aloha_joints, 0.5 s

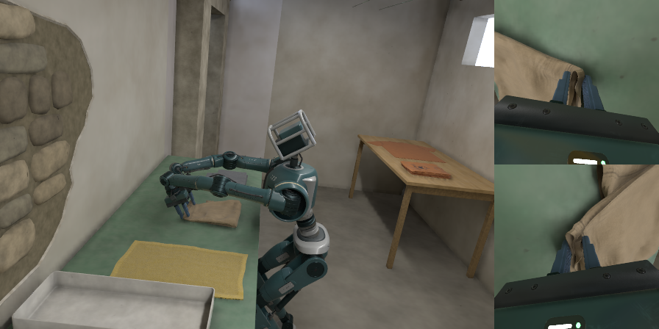R joints 95 3 -112 35 -54 103 -61, 536 -84 30, -44 5 -90, -90 -3 44, 21. L joints 97 -4 -126 29 -40 102 117, 538 59 30, -43 -4 -90, 90 -2 -43, 23. Torso joints 259. Base. Camera 204 1684 866, 3 -95 -31, -99 -6 10
[1.691, -0.074, -2.196, 0.503, -0.705, 1.772, 2.044, 0.21, 1.654, 0.049, -1.955, 0.611, -0.936, 1.800, -1.057, 0.19, 0.259, 0.000, 0.000, 0.000]

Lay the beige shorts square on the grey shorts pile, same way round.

[1.799, 0.016, -2.200, 0.746, -0.754, 1.549, 2.131, 0.23, 1.741, 0.138, -1.987, 0.821, -0.967, 1.606, -0.984, 0.23, 0.259, 0.000, 0.000, 0.000]
